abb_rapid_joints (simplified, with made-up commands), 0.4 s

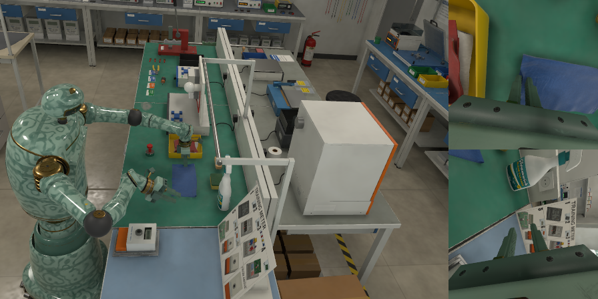R joints 99 53 -98 130 48 -90 27, 576 -200 970, 87 0 -50, 50 -2 87, 30. L joints 80 28 -66 62 103 -105 61, 640 228 819, 5 -10 -99, -2 -100 9, 10. Torso joints 247. Base. Camera 533 -1404 2107, 15 80 -58, 99 -12 9
T_ROB_R: MoveAbsJ [99.0,52.9,-97.8,129.7,48.1,-90.0,27.1], v10, fine, tool0;
T_ROB_R: g_MoveTo 30.0;
T_ROB_L: MoveAbsJ [79.7,28.0,-65.9,61.7,103.3,-105.1,61.5], v10, fine, tool0;
T_ROB_L: g_MoveTo 9.6;
Set_torso [247.2];
Set_base [0.0,0.0,0.0];

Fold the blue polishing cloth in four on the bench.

T_ROB_R: MoveAbsJ [99.0,52.9,-97.8,129.6,48.1,-89.9,27.1], v10, fine, tool0;
T_ROB_L: MoveAbsJ [79.7,28.6,-65.6,61.8,103.7,-105.3,61.0], v20, fine, tool0;
T_ROB_L: g_MoveTo 14.9;
